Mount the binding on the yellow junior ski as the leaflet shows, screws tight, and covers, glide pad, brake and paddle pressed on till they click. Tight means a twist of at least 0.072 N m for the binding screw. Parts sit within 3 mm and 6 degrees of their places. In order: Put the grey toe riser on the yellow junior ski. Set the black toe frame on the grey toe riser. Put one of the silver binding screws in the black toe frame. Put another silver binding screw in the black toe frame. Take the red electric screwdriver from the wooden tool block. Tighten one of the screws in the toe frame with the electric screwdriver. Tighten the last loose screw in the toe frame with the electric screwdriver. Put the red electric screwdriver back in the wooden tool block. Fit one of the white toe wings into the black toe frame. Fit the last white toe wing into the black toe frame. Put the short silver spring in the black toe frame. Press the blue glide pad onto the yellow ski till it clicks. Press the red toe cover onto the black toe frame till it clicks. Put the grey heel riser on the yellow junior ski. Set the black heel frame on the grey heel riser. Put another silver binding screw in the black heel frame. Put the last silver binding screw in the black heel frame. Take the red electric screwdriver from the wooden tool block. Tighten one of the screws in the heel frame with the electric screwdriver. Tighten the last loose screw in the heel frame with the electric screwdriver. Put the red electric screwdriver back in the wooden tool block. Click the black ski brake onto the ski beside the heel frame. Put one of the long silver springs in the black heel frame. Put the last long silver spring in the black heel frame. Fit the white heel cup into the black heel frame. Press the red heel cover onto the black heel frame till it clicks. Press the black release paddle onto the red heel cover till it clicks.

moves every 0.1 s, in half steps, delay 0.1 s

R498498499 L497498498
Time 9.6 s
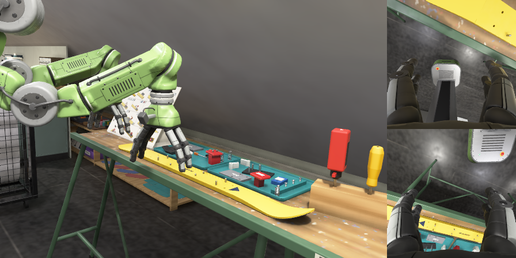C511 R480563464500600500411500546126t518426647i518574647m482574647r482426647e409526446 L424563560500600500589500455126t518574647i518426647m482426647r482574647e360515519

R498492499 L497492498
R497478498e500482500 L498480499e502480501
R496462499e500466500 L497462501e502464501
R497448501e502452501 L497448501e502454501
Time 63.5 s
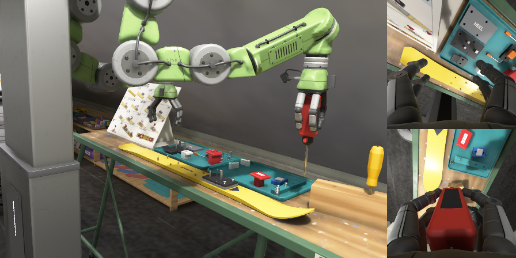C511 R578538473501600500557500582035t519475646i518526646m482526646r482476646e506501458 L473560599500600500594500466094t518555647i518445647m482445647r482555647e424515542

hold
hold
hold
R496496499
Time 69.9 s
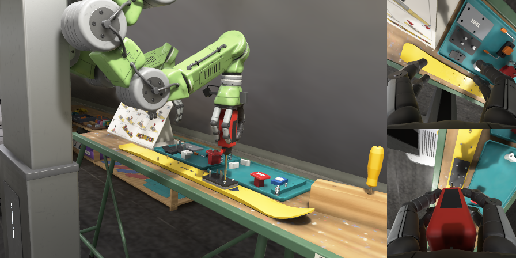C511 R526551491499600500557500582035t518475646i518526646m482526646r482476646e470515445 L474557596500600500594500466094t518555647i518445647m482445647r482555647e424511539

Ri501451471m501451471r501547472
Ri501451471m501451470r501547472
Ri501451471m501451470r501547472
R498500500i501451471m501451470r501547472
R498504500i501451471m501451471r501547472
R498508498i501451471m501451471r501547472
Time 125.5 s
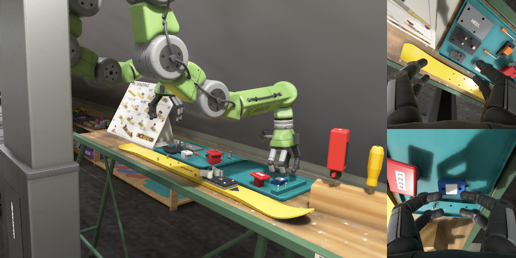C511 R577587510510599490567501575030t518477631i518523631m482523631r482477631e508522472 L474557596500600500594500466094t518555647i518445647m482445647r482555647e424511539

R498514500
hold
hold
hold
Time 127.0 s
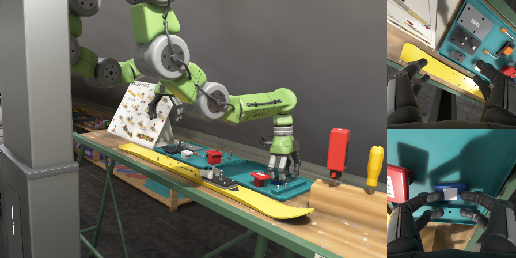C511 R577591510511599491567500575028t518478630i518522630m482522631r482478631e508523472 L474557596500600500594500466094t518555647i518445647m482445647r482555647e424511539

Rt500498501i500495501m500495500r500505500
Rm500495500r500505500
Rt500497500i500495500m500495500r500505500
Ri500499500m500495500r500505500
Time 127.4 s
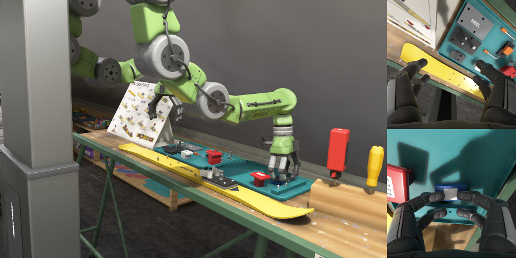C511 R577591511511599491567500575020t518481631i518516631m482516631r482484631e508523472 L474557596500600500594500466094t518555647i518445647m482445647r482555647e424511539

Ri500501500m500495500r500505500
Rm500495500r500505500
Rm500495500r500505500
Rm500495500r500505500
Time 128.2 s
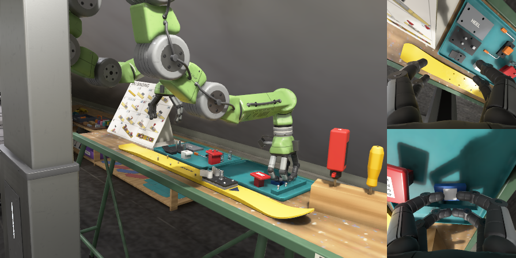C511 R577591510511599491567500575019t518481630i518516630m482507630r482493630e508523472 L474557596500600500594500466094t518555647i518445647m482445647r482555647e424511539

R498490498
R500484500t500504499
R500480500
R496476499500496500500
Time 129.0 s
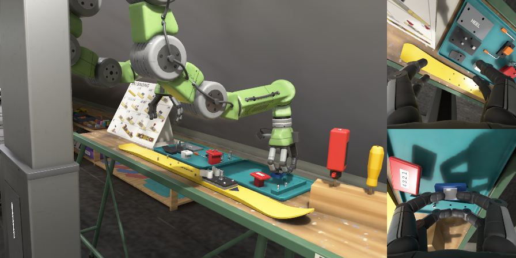C511 R575583511512599492560499580018t518482631i518516631m482506630r482494630e505522470 L474557596500600500594500466094t518555647i518445647m482445647r482555647e424511539

R437474509498428500500
R427480511498416502500
R420486511500408502500t500504498m500497499r500503499
R419492511500404502500i500494497
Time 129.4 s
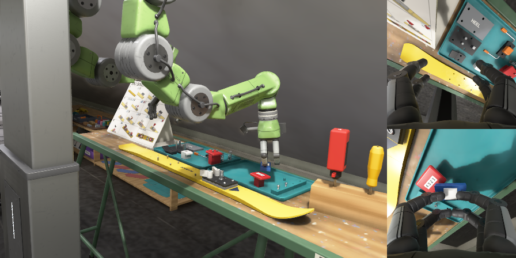C511 R563578513515599498515500599018t518482631i518516631m482506630r482494630e495524465 L474557596500600500594500466094t518555647i518445647m482445647r482555647e424511539

R419498511500404500500m500497498
R420500511500404500500r500503498
R420500513500404502500
R420500513500404502500
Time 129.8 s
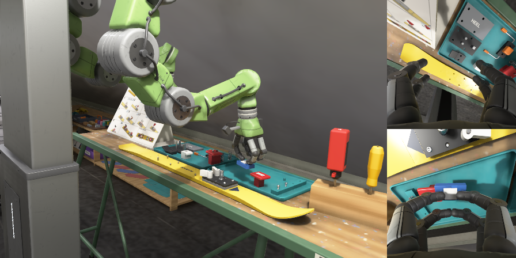C511 R547577516513599508449500586018t518482631i518516631m482506630r482494630e484526458 L474557596500600500594500466094t518555647i518445647m482445647r482555647e424511539

R422500512500404502500
R422500512500404500500
R420500513500404500500
R420500513500404502500
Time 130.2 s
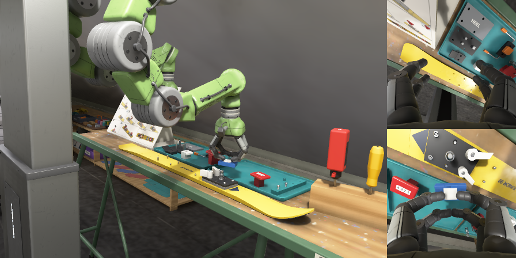C511 R530577519505599513406500533018t518482631i518516631m482506630r482494630e477525452 L474557596500600500594500466094t518555647i518445647m482445647r482555647e424511539

R420502511500406502500
R425506510500412502500
R435508510500422500500
R448514508500438500500
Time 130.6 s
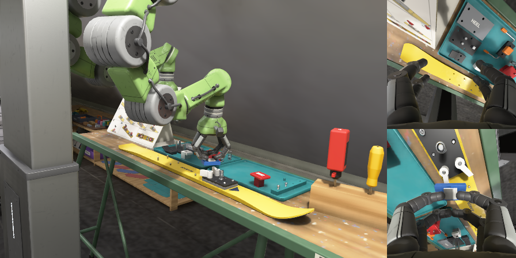C511 R514577522496599513406500467018t518482631i518516631m482506630r482494630e474524449 L474557596500600500594500466094t518555647i518445647m482445647r482555647e424511539

R462522505502454502500
R477528504502470502500
R490530500
R496526499i500495498m500498499r500502499
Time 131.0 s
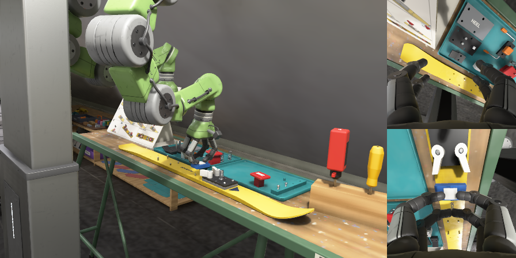C511 R505582523491599511423500436018t518482631i518516631m482506630r482494630e474524449 L474557596500600500594500466094t518555647i518445647m482445647r482555647e424511539

R498512498t500503498i500496498
hold
hold
hold
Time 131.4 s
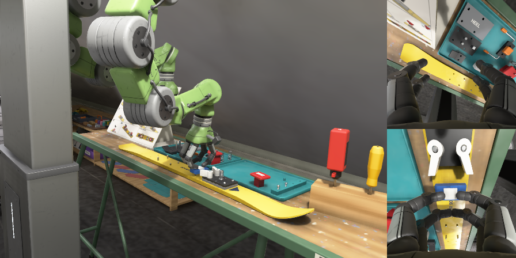C511 R505585523491599511424500435018t518482631i518516631m482507630r482494630e474525449 L474557596500600500594500466094t518555647i518445647m482445647r482555647e424511539

R500500498498500498500
R500502498495500495500
R498504498495500495500
R498506498
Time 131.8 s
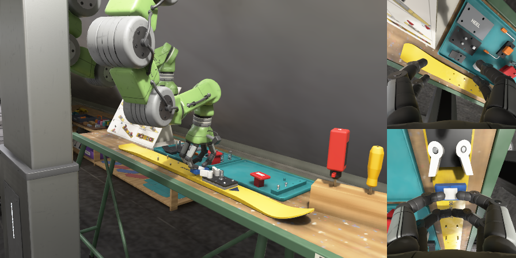C511 R505586523492599509424500435018t518482631i518516631m482507630r482494630e474525449 L474557596500600500594500466094t518555647i518445647m482445647r482555647e424511539

R498508498
R498508498
R498508498
hold
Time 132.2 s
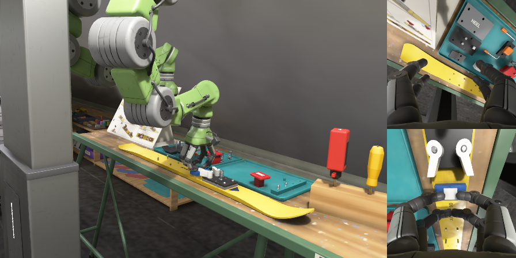C511 R505587523493599508424500435018t518482631i518516631m482507630r482494630e474525449 L474557596500600500594500466094t518555647i518445647m482445647r482555647e424511539

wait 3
R498502498
R498506498
R498512498
R498514498
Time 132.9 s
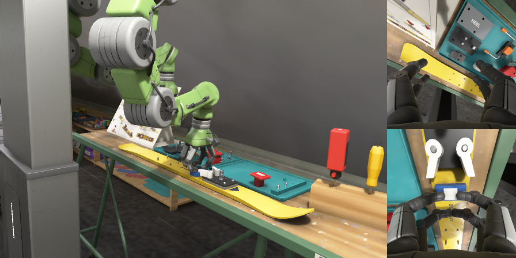C511 R505588523494599508424500435018t518482630i518516630m482507630r482494630e474526449 L474557596500600500594500466094t518555647i518445647m482445647r482555647e424511539

R498518498
R498522498
R499524496i500494500m500497499
R497526495t500503501i500493500r500503499
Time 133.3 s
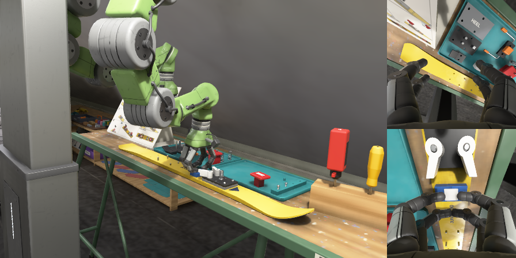C511 R505589523494600508424501435019t518483628i518517628m482507630r482494630e474526450 L474557595500600500594500466094t518555647i518445647m482445647r482555647e424511539

R497530495
R502500500500500500500
Rm500497498r500503498
hold
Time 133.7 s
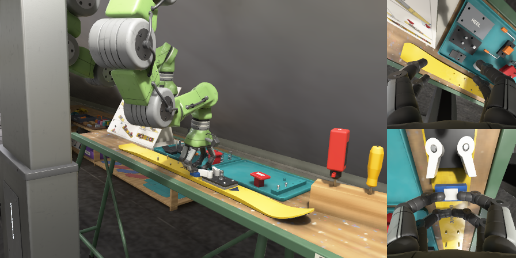C511 R505589523495600507424501435018t518483630i518517630m482506630r482494630e474526450 L474557595500600500594500466094t518555647i518445647m482445647r482555647e424511539

Ri500492498
hold
hold
R500504500i500494499
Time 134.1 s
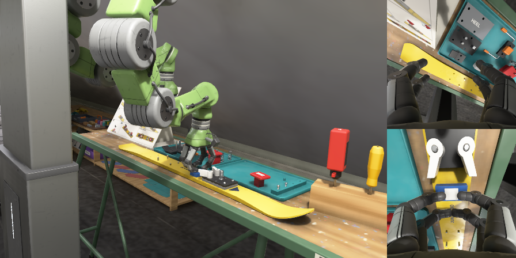C511 R505588523495600508424501435018t518483630i518518630m482506630r482494630e474526450 L474557595500600500594500466094t518555647i518445647m482445647r482555647e424511539

Rt500501500i500497500m500499500r500501500
R500502500t500499500i500501500m500501500r500499500
hold
R500500500t500497500i500502500m500502500r500498500
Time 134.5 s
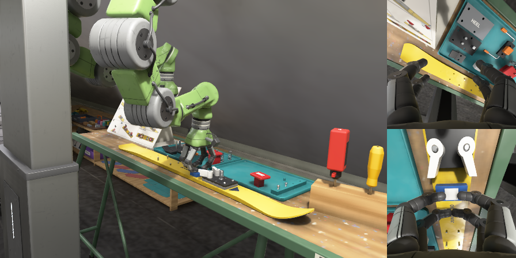C511 R505588523495600508424501435019t518483630i518518630m482507630r482493630e474526450 L474557596500600500594500466094t518555647i518445647m482445647r482555647e424511539

R500496500t500497500i500503501m500503500r500497500
R498486500t500495500i500506501m500506500r500494500
R498476498t500492501i500510500m500515500r500485500
R498472498t500495500i500507500r500486500
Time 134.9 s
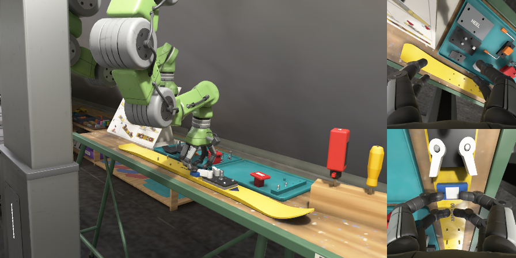C511 R505587524495600508424501435028t518479630i518522630m482511630r482489630e474526450 L474557596500600500594500466094t518555647i518445647m482445647r482555647e424511539

R498474498t500498500i500502500
Rt500501500i500498500m500505500
Ri500497500
hold
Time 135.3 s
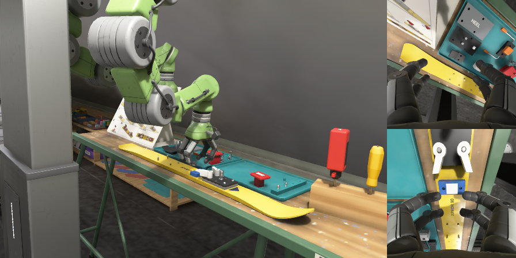C511 R505583524495600508424501435035t518475630i518526630m482524630r482477630e474524450 L474557596500600500594500466094t518555647i518445647m482445647r482555647e424511539

hold
Ri500500501m500500501r500499501
Rt500494506i500506506m500506506r500494506
Rt500483513i500521515m500521515r500479515
Rt500467516i500538516m500538516r500462516
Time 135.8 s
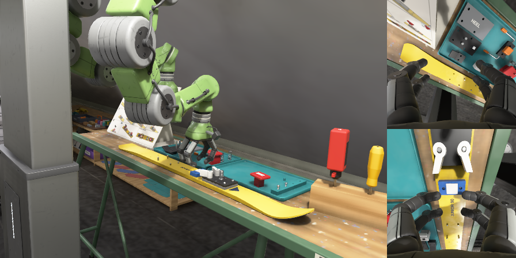C511 R505583524495600508424501435040t518472634i518528634m482528634r482473634e474524450 L474557596500600500594500466094t518555647i518445647m482445647r482555647e424511539

Rt500460510i500541509m500542509r500458509
Ri500528502r500471502
Rt500483499i500514499m500514499r500486499
Rt500493499
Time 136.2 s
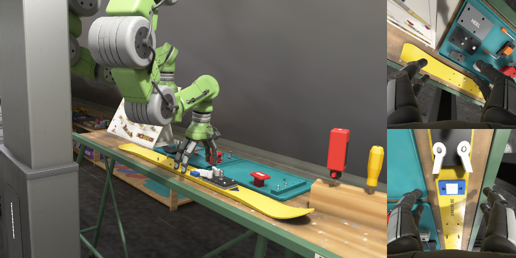C511 R505583524495600508424501435125t518431647i518572647m482572647r482428647e474524450 L474557596500600500594500466094t518555647i518445647m482445647r482555647e424511539

hold
R500496498t500504500i500497500m500497500r500503500
R507484497t500512500i500491500m500491500r500509500
R516472493500502500500t500512500i500488500m500489500r500511500
R536464484498504500500t500510499i500489499m500489499r500511499
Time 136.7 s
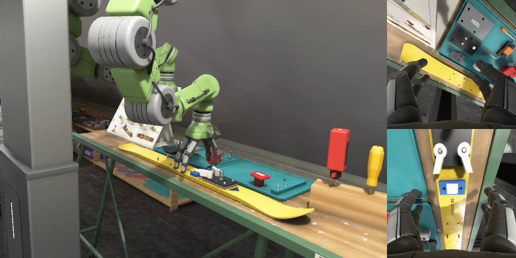C511 R506582524495600508424501435123t518432647i518570647m482570647r482430647e474524450 L474557596500600500594500466094t518555647i518445647m482445647r482555647e424511539

R555464476496506497500t500506500i500490500m500489500r500511500
R581470468494508497500t500505500i500489500m500489500r500511500
R599480462494510497500t500504500i500488500m500488500r500512500
R608488457495512495500t500505500i500489500m500489500r500511500
